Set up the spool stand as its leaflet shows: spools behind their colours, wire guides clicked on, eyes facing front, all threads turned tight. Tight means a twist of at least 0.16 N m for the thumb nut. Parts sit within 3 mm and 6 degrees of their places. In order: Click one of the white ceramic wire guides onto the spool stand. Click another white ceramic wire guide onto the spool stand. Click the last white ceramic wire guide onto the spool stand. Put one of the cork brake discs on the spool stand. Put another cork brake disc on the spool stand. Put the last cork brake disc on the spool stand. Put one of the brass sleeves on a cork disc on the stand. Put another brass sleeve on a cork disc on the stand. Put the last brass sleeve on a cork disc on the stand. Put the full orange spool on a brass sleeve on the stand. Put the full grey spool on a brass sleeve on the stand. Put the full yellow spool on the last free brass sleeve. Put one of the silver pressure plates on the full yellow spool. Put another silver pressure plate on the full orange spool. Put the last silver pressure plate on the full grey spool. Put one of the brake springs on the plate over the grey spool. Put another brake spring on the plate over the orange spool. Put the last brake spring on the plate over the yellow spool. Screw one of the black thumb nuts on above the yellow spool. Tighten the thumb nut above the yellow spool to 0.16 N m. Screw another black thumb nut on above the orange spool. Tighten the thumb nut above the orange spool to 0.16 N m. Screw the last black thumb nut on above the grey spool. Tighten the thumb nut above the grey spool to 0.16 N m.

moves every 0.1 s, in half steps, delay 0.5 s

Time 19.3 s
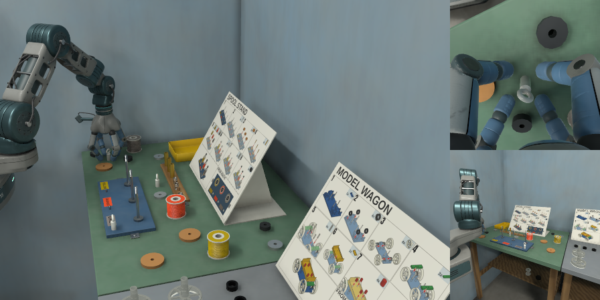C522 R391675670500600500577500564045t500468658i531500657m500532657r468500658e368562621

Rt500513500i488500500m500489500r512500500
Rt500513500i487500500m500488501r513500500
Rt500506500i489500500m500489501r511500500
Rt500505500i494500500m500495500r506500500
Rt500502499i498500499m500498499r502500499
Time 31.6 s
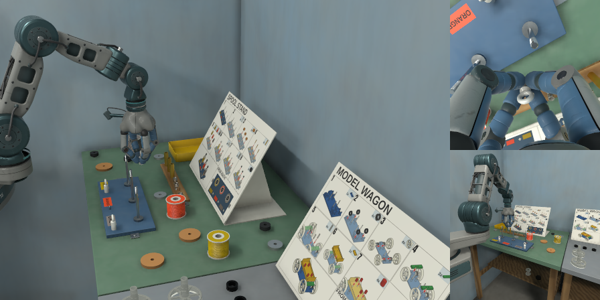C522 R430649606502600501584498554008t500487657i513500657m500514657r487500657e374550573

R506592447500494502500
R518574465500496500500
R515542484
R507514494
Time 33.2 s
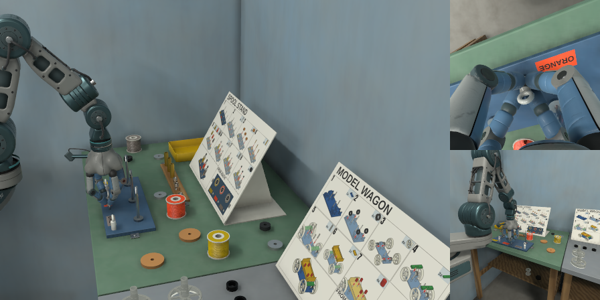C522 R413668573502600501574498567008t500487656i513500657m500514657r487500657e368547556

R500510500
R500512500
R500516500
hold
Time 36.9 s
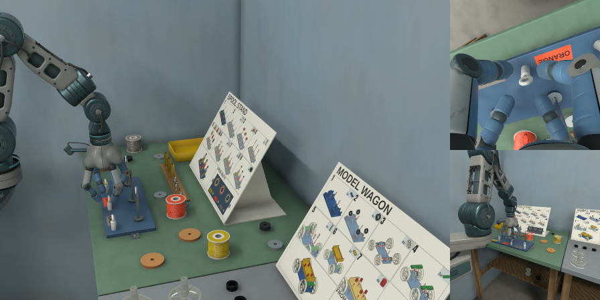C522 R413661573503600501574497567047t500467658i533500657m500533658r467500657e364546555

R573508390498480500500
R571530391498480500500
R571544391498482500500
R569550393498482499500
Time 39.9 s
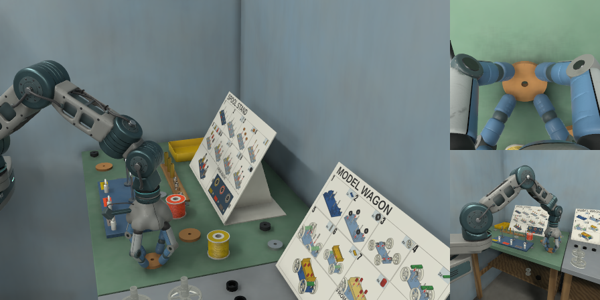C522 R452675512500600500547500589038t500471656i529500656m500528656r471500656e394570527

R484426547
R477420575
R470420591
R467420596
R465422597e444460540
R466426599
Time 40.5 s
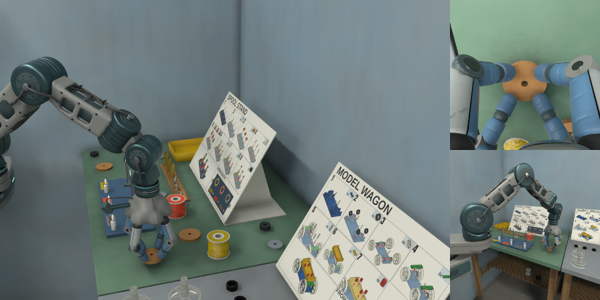C522 R452670513500600500547500589038t500471656i528500656m500528656r471500656e392567528

R464442601
R465462603
R474494580
R483516549
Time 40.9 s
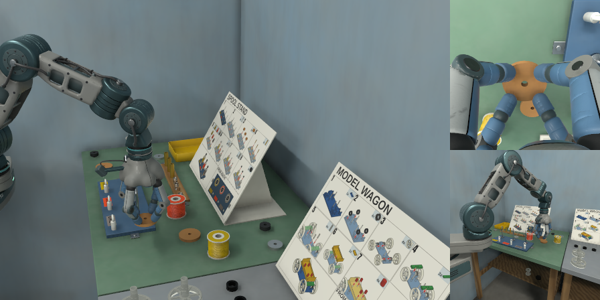C522 R446653531501600499547500589038t500471656i528500656m500528656r471500656e381555538

R493518522
hold
hold
R500500498
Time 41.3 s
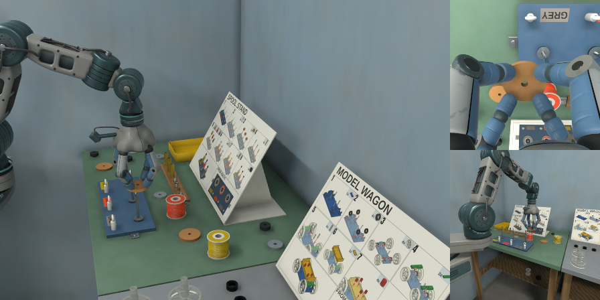C522 R439641552501600499547500588038t500471656i528500656m500528656r471500656e371549547

R500502498
R500506500
R500508500
R500510500
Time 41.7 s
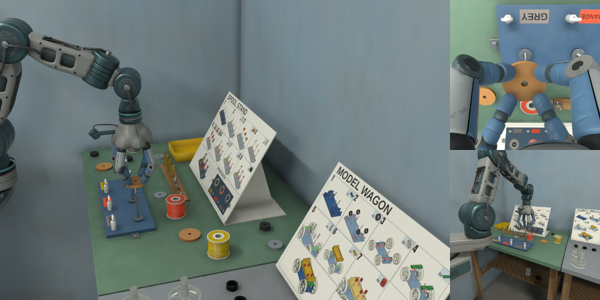C522 R436643559500600500547500588038t500471656i528500656m500528656r471500656e371549549

R500512500500500498500
R500512500
R500512500
R500512500
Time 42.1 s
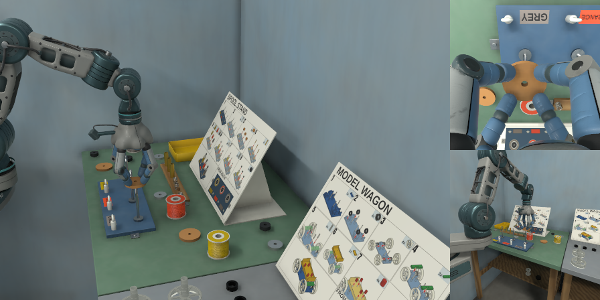C522 R436644559500600500547500589038t500471656i528500656m500528656r471500656e371549549

R500512500
R500510500
R500510500
R500512500
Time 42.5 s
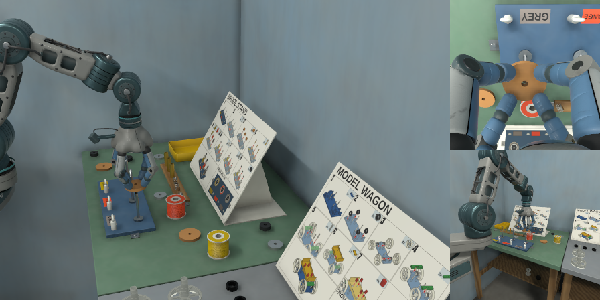C522 R436646559501600500547500589038t500471656i528500656m500528656r471500656e372549549

R500512500
R498512500
R498512500
hold
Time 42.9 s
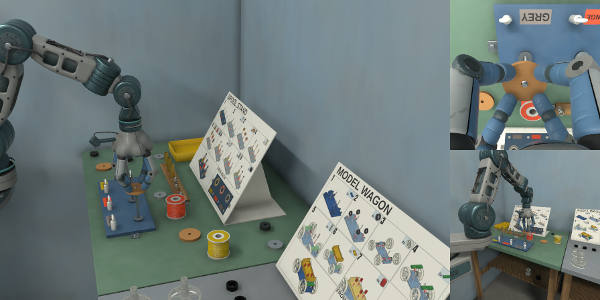C522 R436648559501600500547500589038t500471656i528500656m500528656r471500656e373550549

hold
R500500500
hold
R500502500
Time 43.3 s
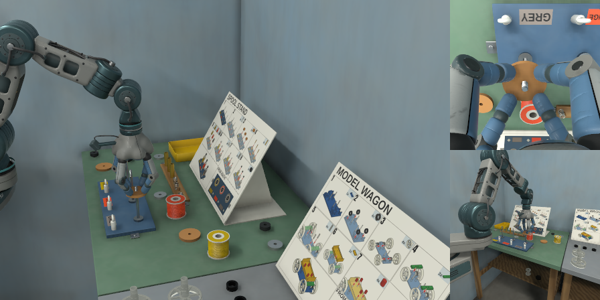C522 R436651559501600500547500589038t500471656i528500656m500528656r471500656e374550550

R500518500
R500540500
R502560500
R500570500
R500564500
R500548500
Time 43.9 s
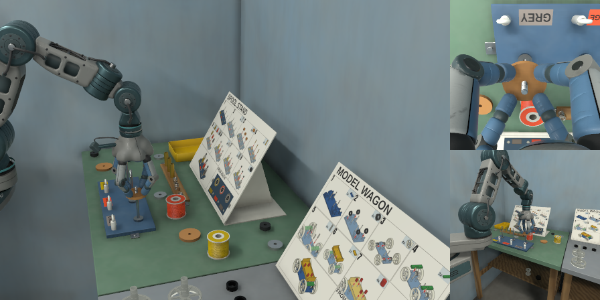C522 R436652559501600500547500589038t500471656i528500656m500528656r471500656e374550550

R500528500
R498510500
hold
hold
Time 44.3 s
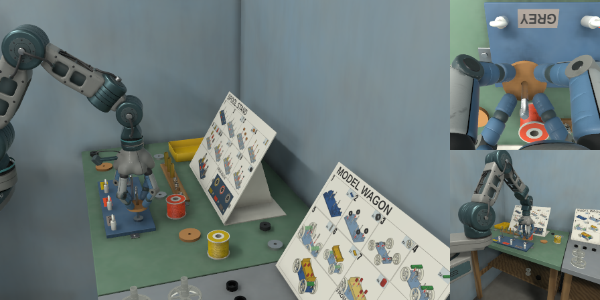C522 R436664559500600500547500589038t500471656i528500656m500528656r471500656e380554551

hold
Rt500505498i492500497m500492497r508500497
Rt500501500i499500499m500499499r502500499
Rt500497501i504500501m500504501r497500501
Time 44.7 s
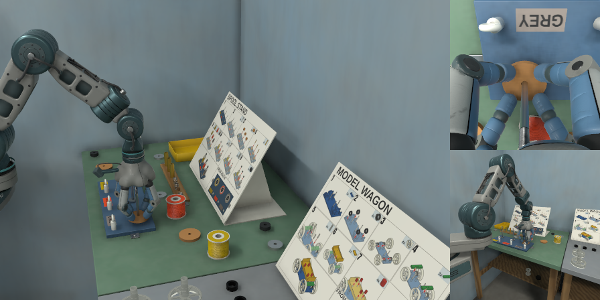C522 R436670559501600500547500589038t500471656i528500656m500528656r471500656e384556551

R500498500t500496501i505500501m500505501r495500501
R500474500t500495502m500505502r495500502
R500444500t500498501m500503501r497500501
R500410500
R502386500
R508388498
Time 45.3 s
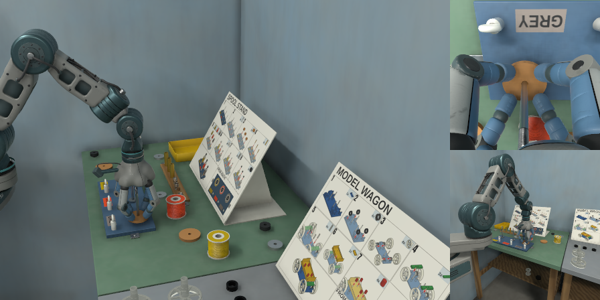C522 R436670559501600500547500589040t500470657i529500656m500529656r471500656e384556551

R515408492
R546450479500500502500
R580490465
R598530454
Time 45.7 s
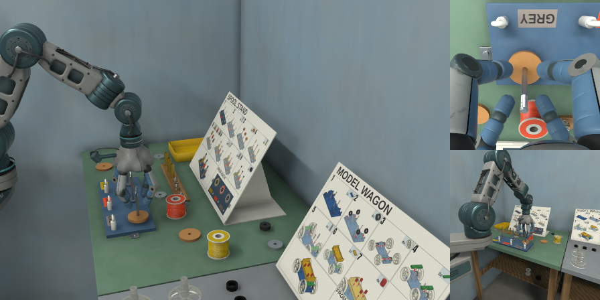C522 R436656559501600500547500589047t500467658i533500657m500533658r467500657e378552550

R604556453
R604566453
R604566453
R581562462500500498500
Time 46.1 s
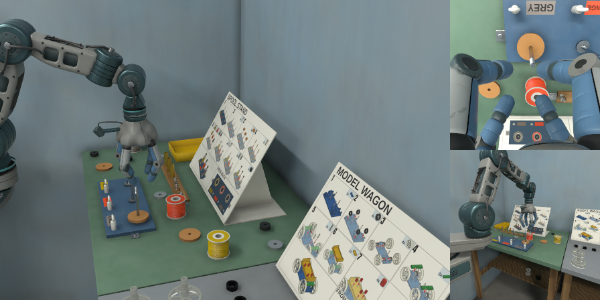C522 R443640556501600500546500589047t500467658i533500657m500533658r467500657e373550549

R553556473
R526536488
R509516496
hold
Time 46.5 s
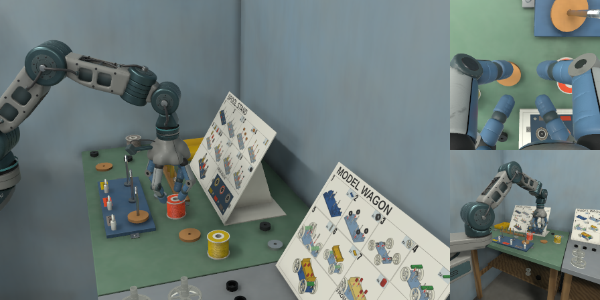C522 R464651546499600500546500589047t500467658i533500657m500533658r467500657e393562548

hold
R500518498
R500538498
R500554498
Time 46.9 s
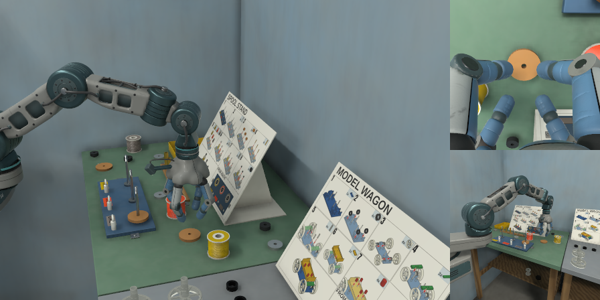C522 R474660542499600500546500589047t500467658i533500657m500533658r467500657e405575546

R500558500
R500550500
R500536500
R498520500
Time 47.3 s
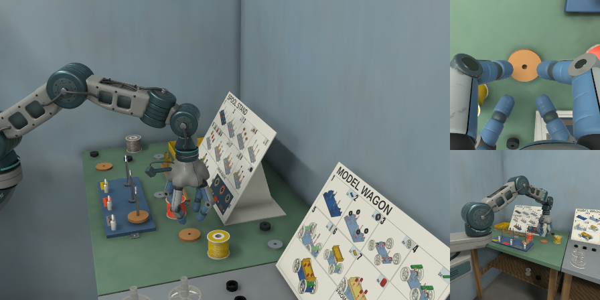C522 R474663542500600500546500589047t500467658i533500657m500533658r467500657e405576546

hold
hold
R500504500r501500500
Rt500506500i495500501r505500500
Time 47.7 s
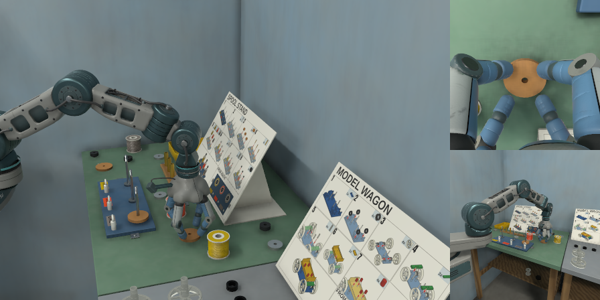C522 R474674541500600500546500589047t500467658i533500657m500533658r467500657e408580546

Ri491500501
Rt500506500i495500500r505500500
Rt500506499i493500499r506500500
Rt500501500i494500499r505500500
Rt500502499i498500499m500498499r502500499
Rt500506498i492500497m500493498r507500497
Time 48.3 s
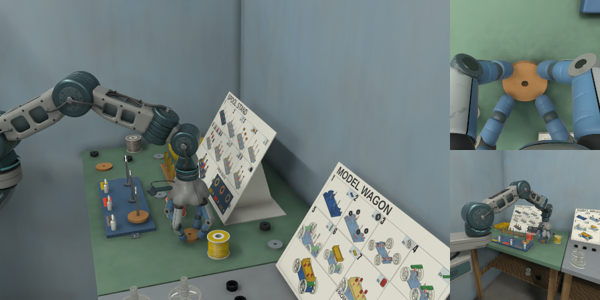C522 R474675541500600500546500589047t500468658i533500657m500533658r467500658e408581546

Rt500509497i487500495m500488496r512500495
Rt500511495i484500493m500487495r515500494
hold
hold
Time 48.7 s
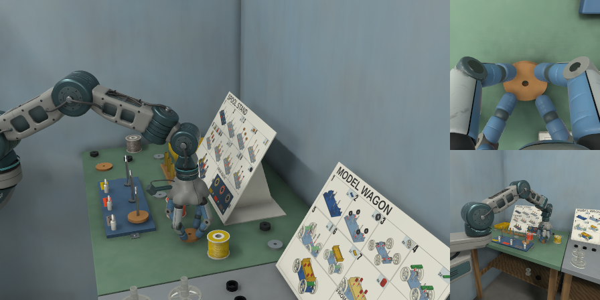C522 R474674541500600500546500589042t500472658i528500658m500533658r472500658e408581546

R500506502t500511496
R500500502
R495476505
R487448513
R465426533
R445420554e444428517
R432422568
